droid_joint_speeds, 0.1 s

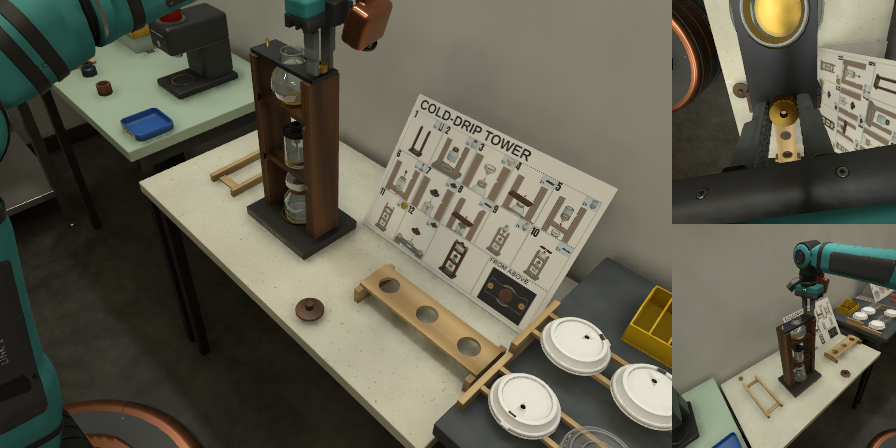R joints 14 5 80 0 96 85, 679 -153 398, -1 0 -100, 99 -16 -1, 25. Base. Camera -48 -600 804, 65 37 -67, 50 -87 0

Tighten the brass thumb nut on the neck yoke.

[0.00, 0.01, -0.01, 0.00, 0.03, 0.02, 0.66, 0.000, 0.000, 0.00]
